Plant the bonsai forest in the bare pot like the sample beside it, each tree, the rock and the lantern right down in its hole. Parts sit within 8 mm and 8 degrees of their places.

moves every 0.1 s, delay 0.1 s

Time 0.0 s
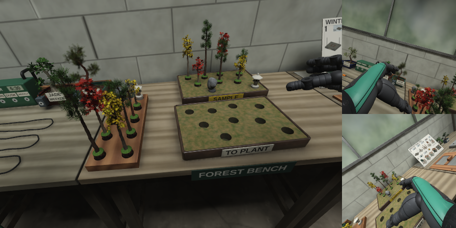C537 R563535322436536568573497569096t515488623i521606624m504606625r487607622l472604602e616570216 L405532318557543570558540429096t515512623i521394624m504394625r487393622l472396602e415601244 E522527

hold
R500497499 L500497499
R500491499e502487497 L500492499e500492498
R499483499501500500500e502476493 L499485499e501485496
R499476498e501470492 L499478498501500500500e501479496
R500474498e500470495 L499475498e497477498
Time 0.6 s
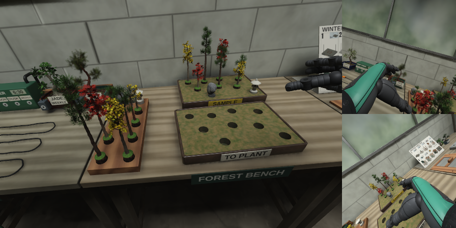C536 R564534324436535569573497569096t515488623i521606624m504606625r487607622l472604602e618570217 L406532319557543570557540429096t515512623i521394624m504394625r487393622l472396602e415603246 E522527

R500473499e499471497 L500474499e495476499
R500478500e499474496 L500477500e497477498
R500481501e498476495 L500480501e500479497
R501481500e498476495 L500480501e501479497
R500481500e498476496 L501480500e501479496
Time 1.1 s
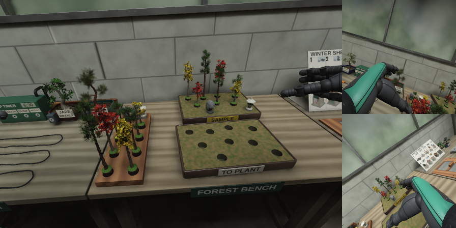C533 R566535329437535569573497568096t515488623i521606624m504606625r487607622l472604602e619568220 L408533325557543570557541429096t515512623i521394624m504394625r487393622l472396602e416604251 E522527

R500481500e498477496 L501481500e501480496
R500481500e498477497 L500480500e500480498
R500481501e498477497 L500480501e500479499
R500481501e498477497 L500481501e501479498
R501482501e498477497 L500481500e501479498
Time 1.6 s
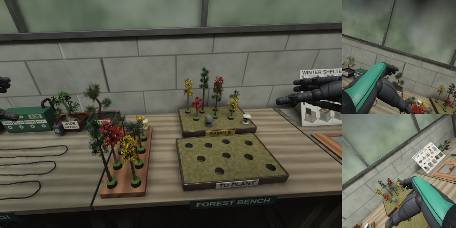C530 R568537334437535569573497568096t515488623i521606624m504606625r487607622l472604602e620568222 L410535330557543570557541429096t515512623i521394624m504394625r487393622l472396602e418605254 E522527

R501485500e498479496 L501484500e503481497
R501491500499500500500e499482495 L501490501499500500500e506485495
hold
R500500501
hold
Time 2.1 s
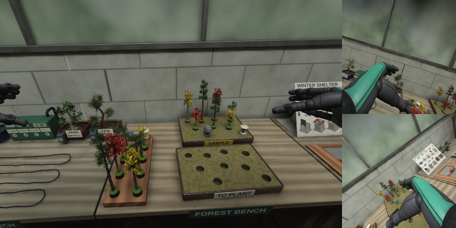C529 R569541337437536569573498569096t515488623i521606624m504606625r487607622l472604602e620567223 L411539333557543570557540428096t515512623i521394624m504394625r487393622l472396602e421606255 E522527

hold
hold
B501500501
B505503509
B513509522
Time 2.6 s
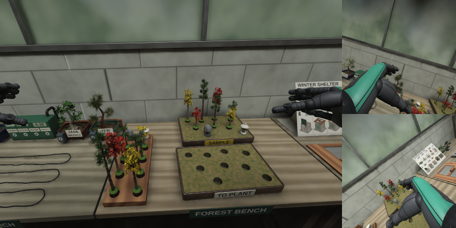C529 R569540337437536569573497568096t515488623i521606624m504606625r487607622l472604602e620567223 L411538333557543570557540428096t515512623i521394624m504394625r487393622l472396602e420606255 E522527

B521515537
B528520550
B534525560
B538527565
B538528568
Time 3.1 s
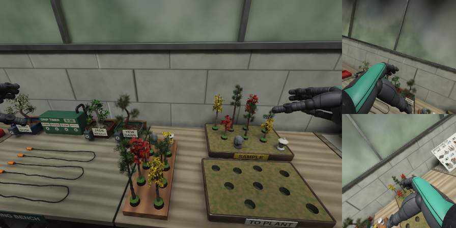C529 R569540336437536569573498568096t515488623i521606624m504606625r487607622l472604602e620567217 L411538333557543570557540428096t515512623i521394624m504394625r487393622l472396602e421606254 E522527

B537528567
B535526563
B531522555
B524518544
B517512531
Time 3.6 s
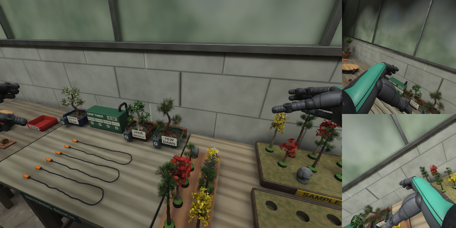C529 R569541336437536569573498568096t515488623i521606624m504606625r487607622l472604602e621567218 L411539332557543570557540428096t515512623i521394624m504394625r487393622l472396602e421606253 E522527

B509506516
L501497495
hold
hold
hold
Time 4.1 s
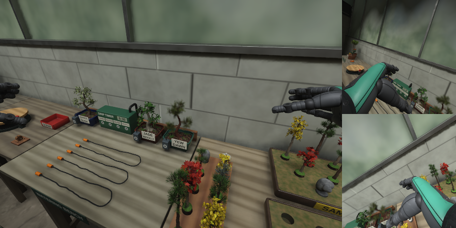C529 R569540337437536569573497568096t515488623i521606624m504606625r487607622l472604602e620567223 L411538333557543570557540428096t515512623i521394624m504394625r487393622l472396602e420606255 E522527

hold
E497502
E479511
E449528
E416546
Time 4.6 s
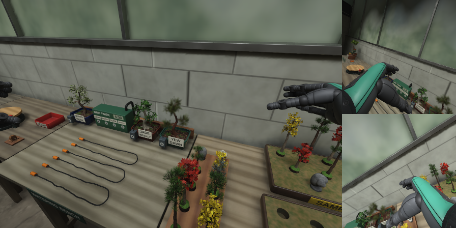C531 R564540339434536566570498572096t515488623i521606624m504606625r487607622l472604602e620567228 L407538329554543572560540431096t515512623i521394624m504394625r487393622l472396602e419605251 E519528

E392560
E385564
E396558
E425541
hold
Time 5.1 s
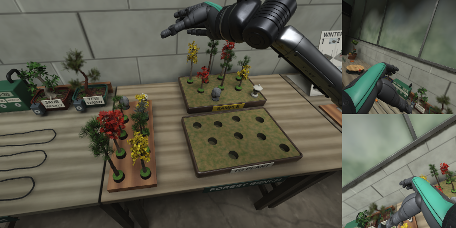C548 R497533358409536522523498597096t515488623i521606624m504606625r487607622l472604602e602560292 L367531267509543590587540472096t515512623i521394624m504394625r487393622l472396602e418598207 E488545

hold
hold
hold
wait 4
Ri501500500r500492501l500499501
Ri502500500m501500500r500462496l502480507
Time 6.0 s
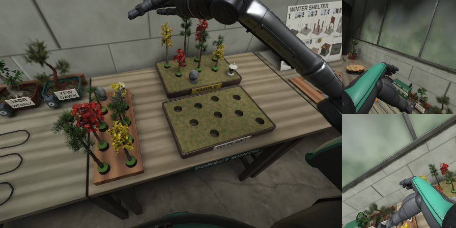C551 R484532357408536513513497599096t515488623i521606624m504606625r487607622l472604602e595559302 L364530255500543590590540481096t515512623i521394624m504394625r487393622l472396602e420597200 E483548

Rm502500500r502437471l505448498
Ri502500500m502500500r502447450l507438471
Rr502474452l505459452
Rr501496473l502486462
Rl500500483
